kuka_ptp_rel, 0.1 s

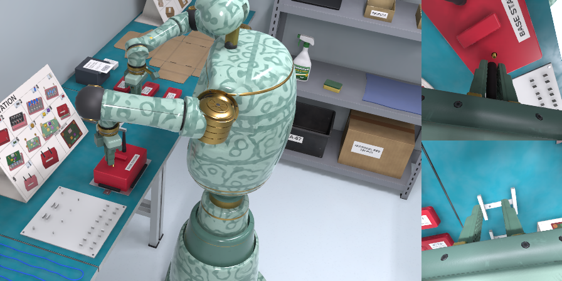R joints 80 56 -91 115 -134 98 38, 413 -251 130, 0 -1 -100, 12 99 0, 30. L joints 105 16 -129 105 106 -61 143, 405 80 90, 0 0 -100, -65 76 0, 15. Torso joints 368. Base. Camera -62 1336 1226, 8 -79 -61, -98 -18 10

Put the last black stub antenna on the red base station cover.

R: PTP_REL {A1 -0.01, A2 0.07, A3 0.01, A4 0.06, A5 0.00, A6 -0.03, A7 0.00}
L: PTP_REL {A1 -0.03, A2 -0.63, A3 -0.15, A4 0.72, A5 -0.74, A6 0.28, A7 1.48}
L: GRIP(7.5)
